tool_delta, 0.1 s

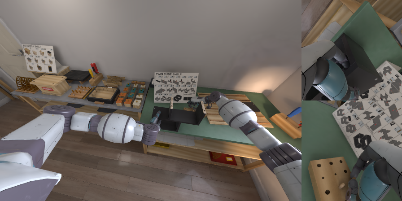R 392 721 619, -3 100 4, -66 -5 75, 0, tips 24 46 133, 27 70 135, 8 55 82. L 62 615 460, 40 0 92, 0 -100 0, 28, tips 21 -34 153, 30 -82 155, 6 -82 154. Base. Camera 756, 0 71 71, 100 0 0

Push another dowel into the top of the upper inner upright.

R501500489t501501499i501499499m500500500 L500498500500500500492t500496500i500505500m500505500 B500500500
